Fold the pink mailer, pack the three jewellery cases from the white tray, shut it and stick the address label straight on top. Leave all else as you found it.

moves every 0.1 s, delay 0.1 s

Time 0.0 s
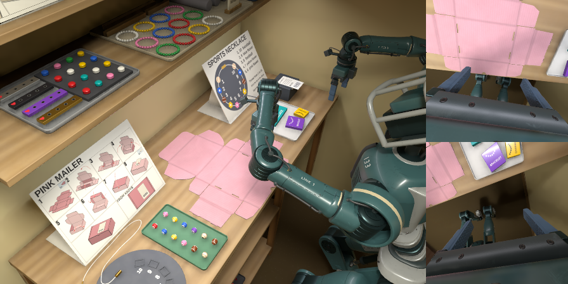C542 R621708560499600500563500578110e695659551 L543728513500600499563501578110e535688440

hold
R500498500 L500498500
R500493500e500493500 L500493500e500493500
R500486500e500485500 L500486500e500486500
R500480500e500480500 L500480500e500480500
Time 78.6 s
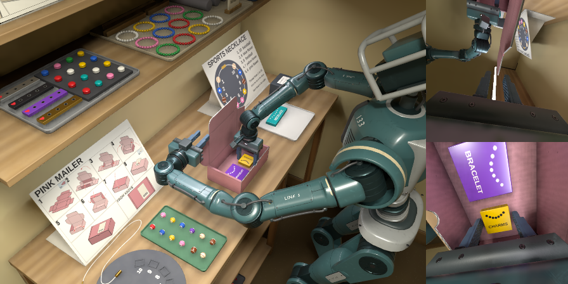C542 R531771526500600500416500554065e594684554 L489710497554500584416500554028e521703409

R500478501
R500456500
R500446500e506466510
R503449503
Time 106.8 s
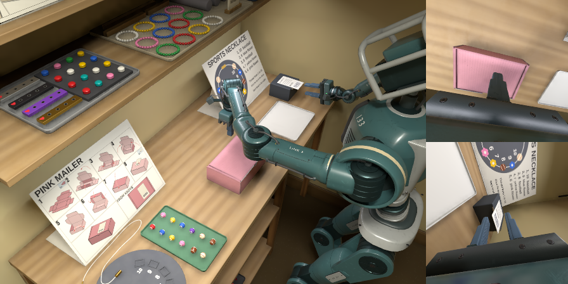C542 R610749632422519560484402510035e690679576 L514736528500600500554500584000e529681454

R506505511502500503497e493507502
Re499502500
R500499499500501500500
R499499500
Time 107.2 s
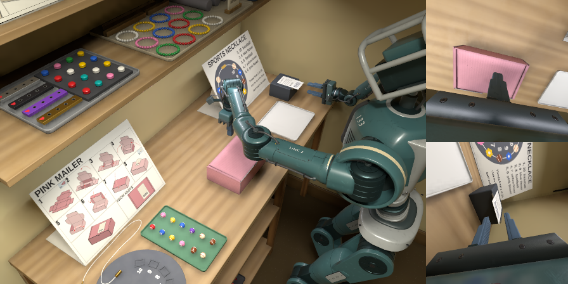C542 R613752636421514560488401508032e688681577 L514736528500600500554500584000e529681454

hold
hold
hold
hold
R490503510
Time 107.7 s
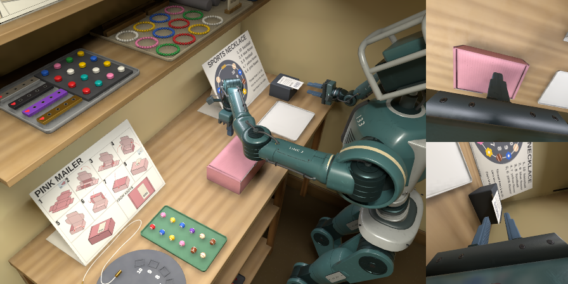C542 R613752636422514560488401508032e688681577 L514736528500600500554500584000e529681454

R480507520500500500497
R477506521
R480503517
R489500510
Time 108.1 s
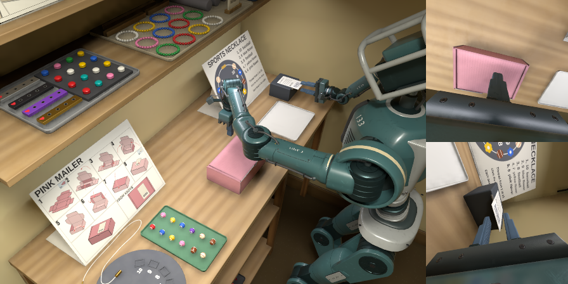C542 R604754644421514560488401508029e679685580 L514736528500600500554500584000e529681454

hold
hold
R500500500500500500472
hold
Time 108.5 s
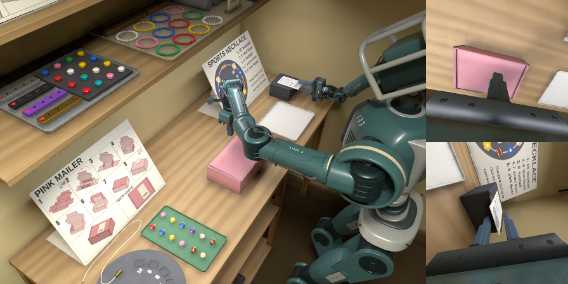C542 R603754645422514560488401508026e678685580 L514736528500600500554500584000e529681454

hold
hold
hold
hold
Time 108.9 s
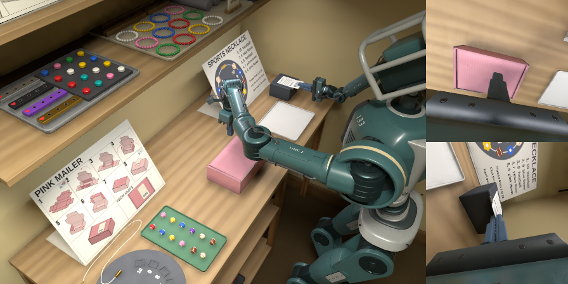C542 R603753645422514560488401507000e678685580 L514736528500600500554500584000e529681454

R500499499
R502486498
R505471496
R509464493
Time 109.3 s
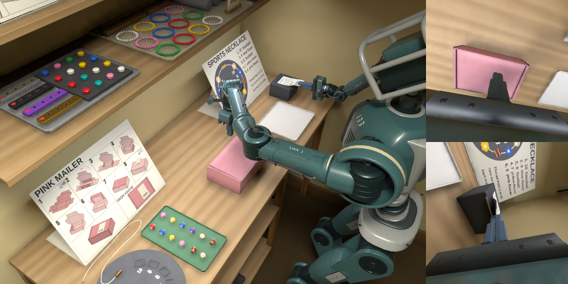C542 R604748644422514561488401508000e683682579 L514736528500600500554500584000e529681454

R510467491
R507480494
R502493498
hold
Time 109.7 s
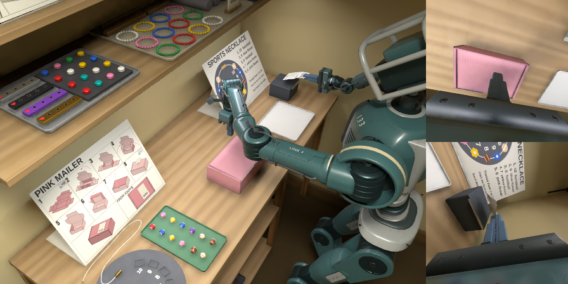C542 R607739642422514561488401508000e692677575 L514736528500600500554500584000e529681454

hold
R489500475
R478500450
R473500438
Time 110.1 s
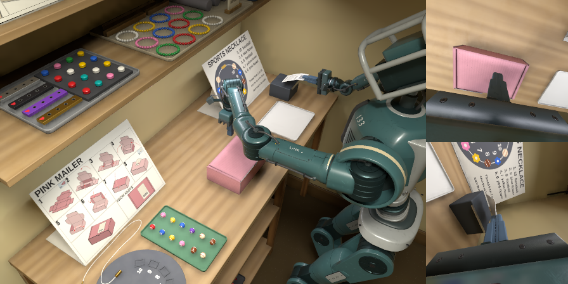C542 R602738632421514560488401508000e693677575 L514736528500600500554500584000e529681454

R473501439
R472501440
R472501440e480508510
R472501438500500500500e473510512
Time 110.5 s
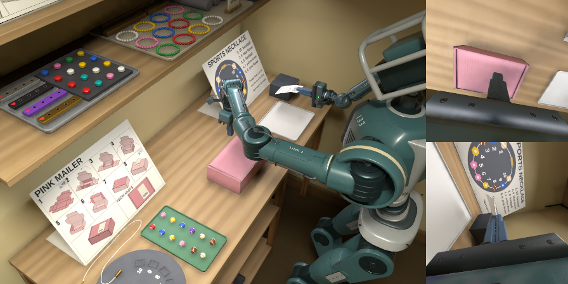C542 R590739605422514560488401508000e688679577 L514736528500600500554500584000e529681454

R473500440e465513513
R473501440500500499500
R473500441
R473501440
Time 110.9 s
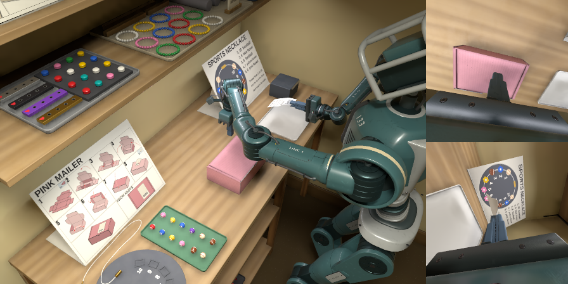C542 R579739579422514561488401508000e671687582 L514736528500600500554500584000e529681454

R473501441e440531499
R471501439e435533493
R469501442e436534484
R465501444e437534476
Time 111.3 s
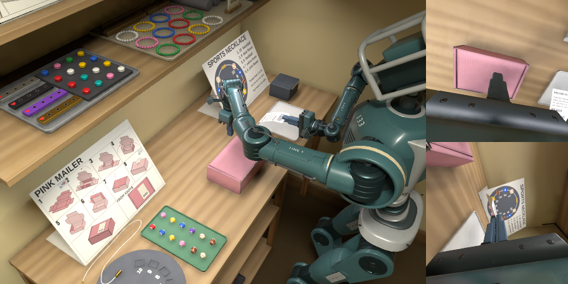C542 R566739553422514561488401508000e645701579 L514736528500600500554500584000e529681454

R461501447e439530470
R457502450500500500500e443525465
R453503452e447521461
R456503457e456515462
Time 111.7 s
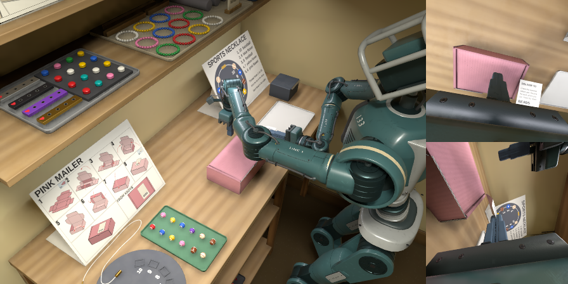C542 R548740531422514561488401508000e620712564 L514736528500600500554500584000e529681454

R459502461e463511463
R467501468e472508469
R474502475e479505475
R486501487
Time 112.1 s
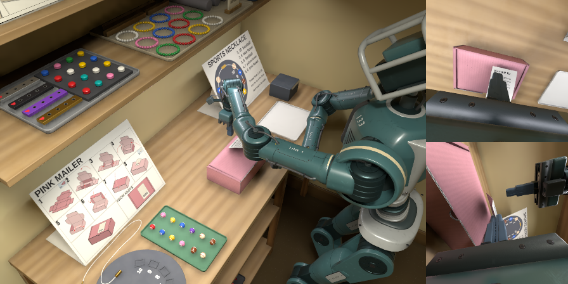C542 R534741517422514562488401508000e607716550 L514736528500600500554500584000e529681454

hold
hold
hold
R499506499 L506523498
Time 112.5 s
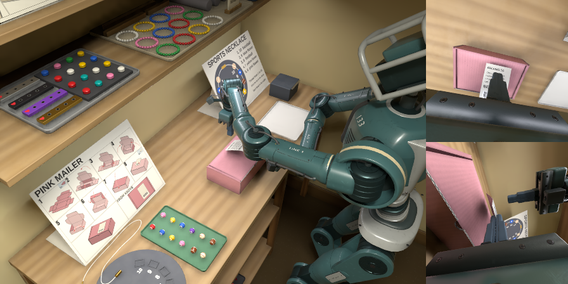C542 R533741516422514561488401508000e606716549 L514736528500600500554500584000e529681454

R499512498500501500500 L512543497
R500515498 L509534497
R502515498 L503512499
R503515498 L500512500e501502501
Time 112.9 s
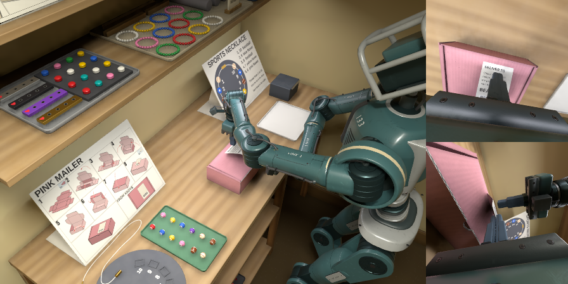C542 R533747515423514562488401508000e606719547 L518748527500600500554500584000e529688453

R502513498 L500520500
R501509499 L500520500
L500515500
L500508500
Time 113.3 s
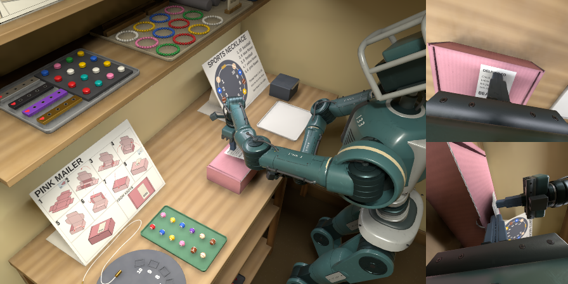C542 R533751515423514562488401508000e607721546 L518755527500600500554500584000e530690453

hold
hold
R501497500500500500512
R503495498
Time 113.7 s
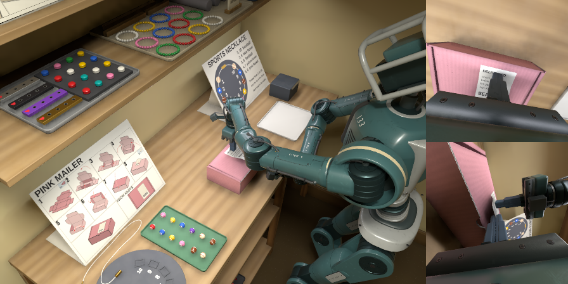C542 R533750515423514562488401508003e607721546 L518755527500600500554500584000e530690453

R516494490
R528497482499500499500e512514495
R528508481494500491500e522523493
R519519488490500484500e522521495
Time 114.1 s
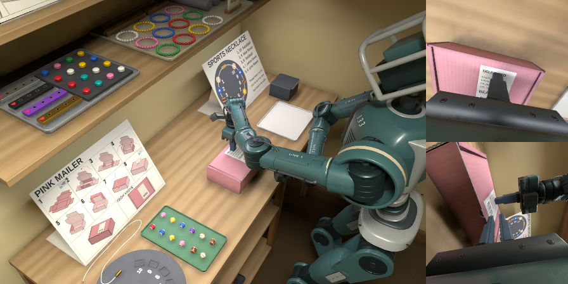C542 R542750509424520561483402511012e612726544 L518755527500600500554500584000e530690453

R505527497489499483500e514512500
R493527505491500487500e506503503 L501505499
R491517506495500493500 L509505494
R496506503 L518505488
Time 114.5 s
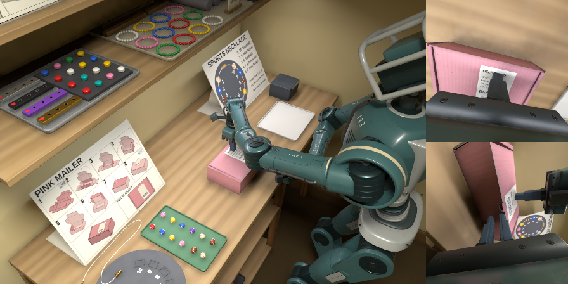C542 R542759509429542557465409523013e616729544 L518755526499600500554500584000e530691452

L524505484
R499501501 L524505483
L524504484
L526504483
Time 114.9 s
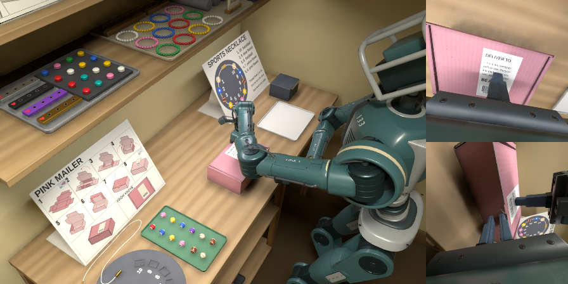C542 R542760509429542557465409523012e616729544 L528756520499600501554500584000e526692445

L525504484e495502489
L523503485
L515503490
hold
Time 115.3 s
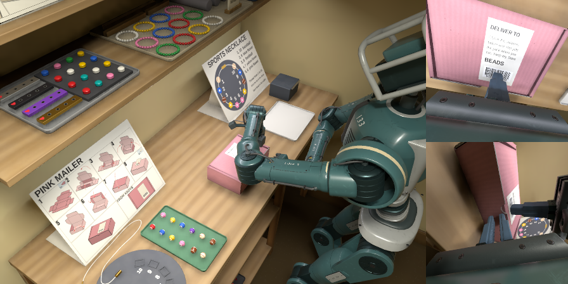C542 R542760509429542557465409523012e616729544 L536756515499600501554500584000e524693440

hold
hold
R514487507500500500506 L501491499
R528475515500500500516 L501478497499500499515
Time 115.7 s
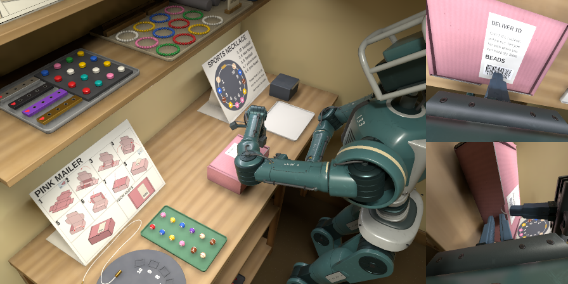C542 R544758510429542557465409523017e617728546 L536755514500600500554500584000e524693440

R531471529 L496468486
R528474541500500500510 L492468472500500500529
R524480548e533476542 L490468465
R522484552500501500509e538471542 L490468464500500500526e488482466
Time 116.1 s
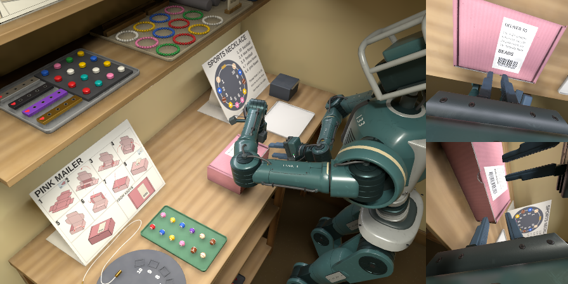C542 R557747526429542556464409523036e629721562 L534742504500600500554500584028e519687430

R521487554e544468538 L491467464
R520488550 L492470467
R513493531 L495482479499500500500
R504498510 L498494493
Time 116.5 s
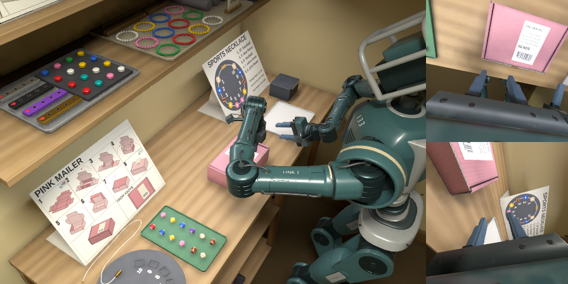C542 R564742545429542556465409524045e646709575 L531730492500600500554500584045e516680418

hold
hold
hold
hold
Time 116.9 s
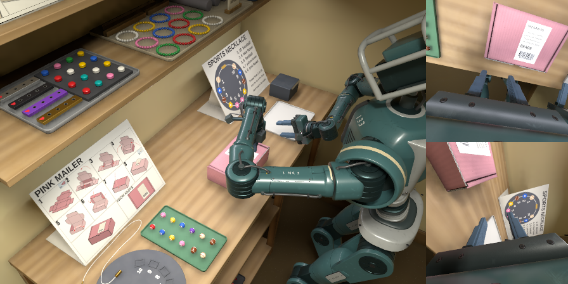C542 R564742545429542557465409524045e646709575 L530730491500600500554500584045e516680418

L500500501
hold
hold
hold
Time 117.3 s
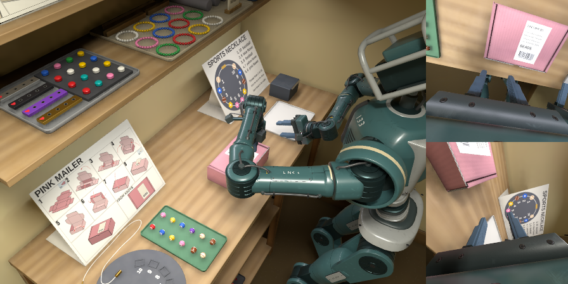C542 R564742545429542557465409524045e646709575 L530730491500600499554500584045e516680418

hold
hold
hold
hold
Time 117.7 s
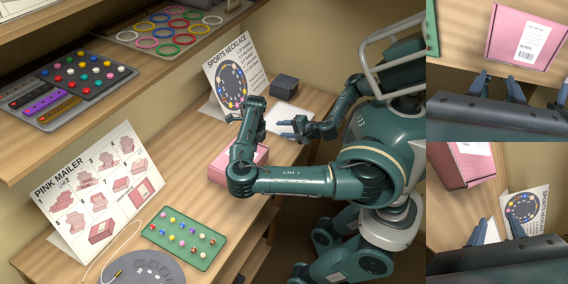C542 R564742545429542557465409524045e646709575 L530730491500600500554500584045e516680418

done
